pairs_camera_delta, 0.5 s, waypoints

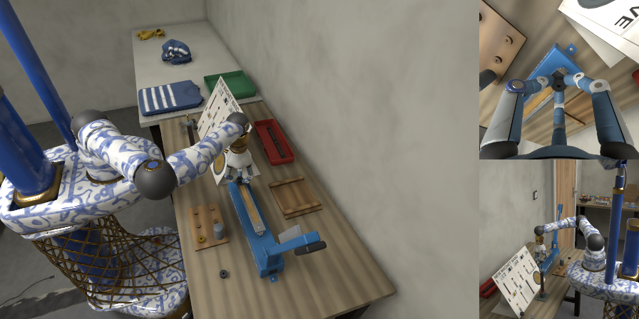R 1 71 1048, 3 72 69, 87 -35 33, 19, tips 0 -18 145, 16 8 145, -15 9 146. Base. Camera 1642, -2 -72 -69

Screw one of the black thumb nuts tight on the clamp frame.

position x=+0 y=-1 z=-1 rotation rx=+1.4 ry=+37.9 rz=+36.2 grip=-15 thumb thumb_x=+0 thumb_y=+11 thumb_z=-5 index index_x=-17 index_y=-6 index_z=-8 middle middle_x=+14 middle_y=-11 middle_z=-9 | base forward=+0 left=+0 turn_left=+0.0
